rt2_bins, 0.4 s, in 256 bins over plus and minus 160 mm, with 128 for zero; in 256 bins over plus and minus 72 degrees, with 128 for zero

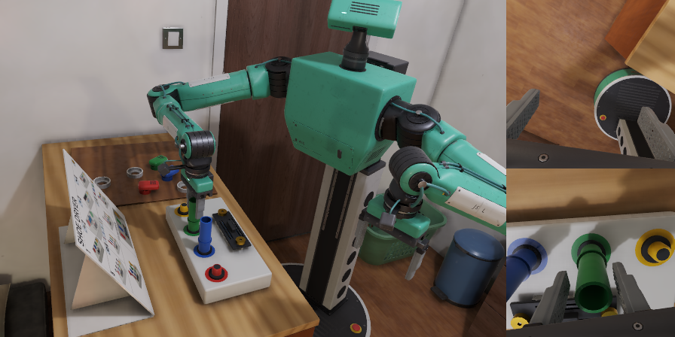R 528 -126 133, 0 -2 -100, -24 -97 2, 48. L 454 398 280, 0 0 -100, 0 -100 0, 110. Base. Camera 1152 627 833, -65 -58 -49, -70 70 11

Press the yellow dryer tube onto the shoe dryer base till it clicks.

0 125 124 170 128 128 128 143 128 128 128 128 128 128 0 128 128 128
